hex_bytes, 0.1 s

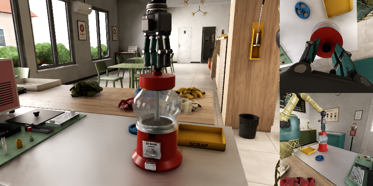R 55 59 674, 0 100 0, 64 0 -77, 48. Base. Camera 415, 0 24 97, 100 2 0

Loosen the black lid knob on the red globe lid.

8047FD826800800800913800800800
